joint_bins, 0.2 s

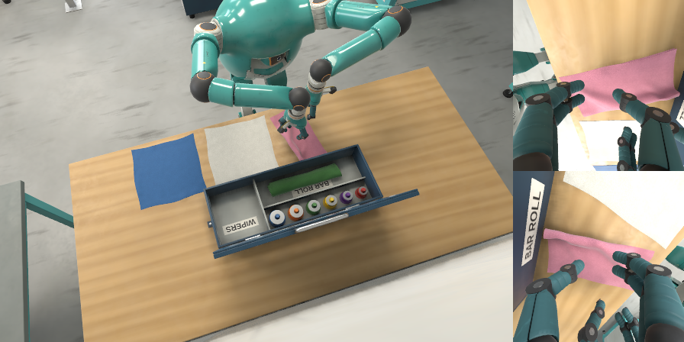R joints 136 46 -88 90 -66 86 41, 501 -14 94, -6 3 -100, -86 -50 4, 40, tips 0 -29 146, 12 28 146, -12 28 147. L joints 144 61 -95 115 -64 76 69, 425 71 95, -3 -5 -100, 99 -16 -2, 40, tips 0 29 146, 12 -28 147, -12 -28 147. Torso joints 343. Base. Camera 1064 -298 1180, -38 9 -92, 27 96 -2

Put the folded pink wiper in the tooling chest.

129 131 126 137 128 122 153 82 128 128 128 128 128 128 128 128 128 126 126 125 123 126 123 149 82 128 128 128 128 128 128 128 128 128 128 128 128 128
